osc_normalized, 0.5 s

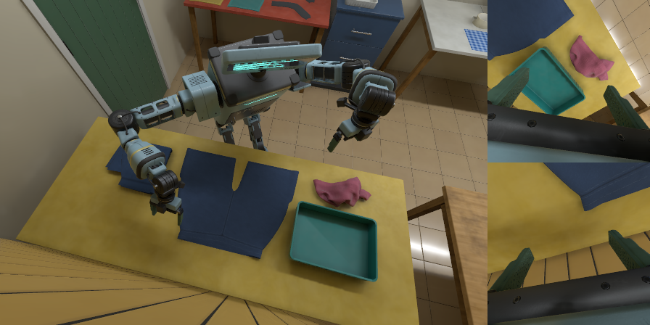R 448 -570 145, 30 -30 -91, 71 71 0, 110. L 558 124 448, 0 0 -100, 0 100 0, 110. Base. Camera 807 -405 1126, -42 22 -88, 42 91 3

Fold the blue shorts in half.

[0.000, 0.000, 0.000, 0.000, 0.000, 0.000, -1.00, 0.000, 0.000, 0.000, 0.000, 0.000, 0.000, -1.00, 0.201, -0.242, 0.115]
